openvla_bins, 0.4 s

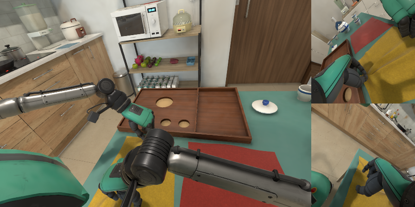R -75 239 356, 15 82 55, -93 -8 37, 29, tips 15 16 124, 15 77 126, 6 43 74, -10 40 66, -22 39 60. L -33 123 516, 16 80 58, -95 -5 32, 0, tips 16 -38 123, 17 -52 124, 7 -45 63, -10 -43 56, -22 -42 51. Base. Head 39 24. Camera 424, -17 -79 -59

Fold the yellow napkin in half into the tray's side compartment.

122 127 130 128 130 125 76 128 128 128 128 128 128 128 128 128 128 128 128 128 128 128 128 128 128 128 128 128 0 128 128 128 128 128 128 128 128 128 128 128 128 128 128 128 128 128 128 128 128
